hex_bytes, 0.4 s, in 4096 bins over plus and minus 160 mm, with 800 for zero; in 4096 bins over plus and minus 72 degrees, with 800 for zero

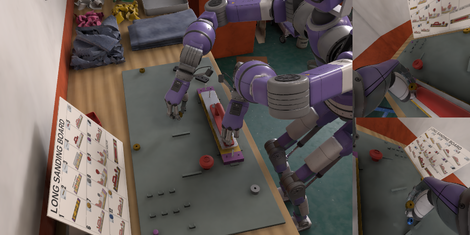R -46 864 907, 0 100 0, -63 0 -77, 18, tips 15 29 124, 24 61 126, 6 62 125, -10 41 58. L 124 843 762, 0 100 0, 40 0 92, 18, tips 16 -30 124, 23 -63 125, 7 -63 125, -10 -43 56. Base. Camera 915, -5 70 72, 100 7 0

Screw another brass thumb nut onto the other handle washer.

8127E87EC800800800F9280680C7FA7F87F77F48027F07FF80080A7ED800800800800800800F7C800800800800800800800800800800800800800800800
